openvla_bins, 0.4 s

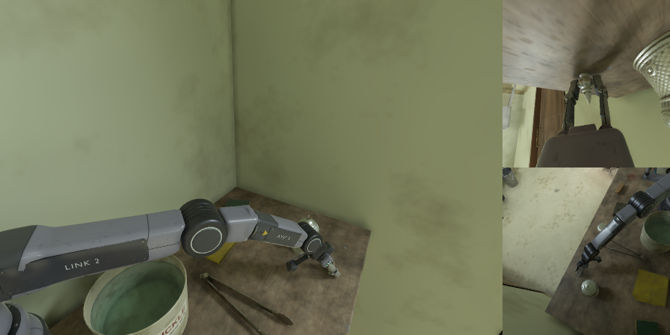R 240 300 699, 52 63 58, -42 -40 81, 24. Camera 1478, 0 -90 -44

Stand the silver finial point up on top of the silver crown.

128 124 126 128 128 128 27
